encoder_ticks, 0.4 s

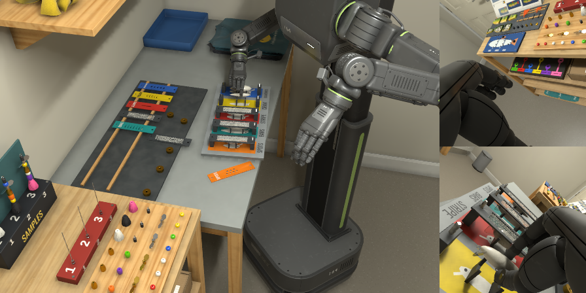R joints -57 21 21 118 93 -57 -96, 172 -252 884, 17 25 -95, 53 79 31, 5, tips 13 25 105, 14 49 105, 5 37 54, -8 33 49, -18 34 45. L joints 117 104 -102 136 -109 77 -137, 380 390 1207, 0 0 -100, -99 -17 0, 81, tips 13 10 103, 18 -89 104, 3 -90 105, -11 -90 102, -24 -88 86. Torso joints 874. Base. Camera 958 1016 1963, -35 -65 -67, -87 49 -2
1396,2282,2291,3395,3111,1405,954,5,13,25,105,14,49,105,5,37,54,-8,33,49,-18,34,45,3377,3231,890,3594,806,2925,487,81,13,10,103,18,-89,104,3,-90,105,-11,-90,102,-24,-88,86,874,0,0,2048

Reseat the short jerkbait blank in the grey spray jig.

1386,2324,2254,3508,2847,1426,1218,0,14,37,101,16,37,101,5,38,53,-8,34,48,-18,35,43,3377,3231,890,3594,806,2925,487,81,13,10,103,18,-89,104,3,-90,105,-11,-90,102,-24,-88,86,874,0,0,2048
